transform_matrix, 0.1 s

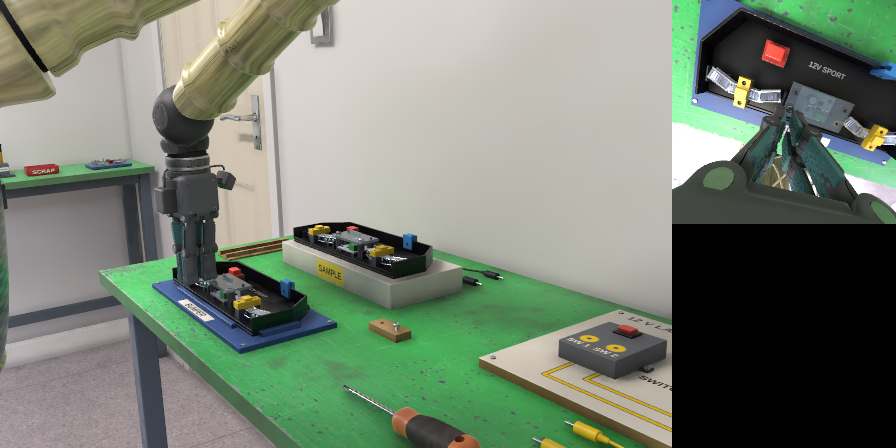R 460 96 59, 0 0 -100, 5 -100 0, 8. Camera 106 -867 350, 52 83 -22, 84 -54 -4
matrix: 0.999 0.051 -0.002 0.460 0.051 -0.999 0.003 0.096 -0.002 -0.003 -1.000 0.059; gripper: 0.008

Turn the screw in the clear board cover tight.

matrix: 0.923 -0.385 -0.001 0.463 -0.385 -0.923 0.004 0.104 -0.002 -0.004 -1.000 0.059; gripper: 0.000
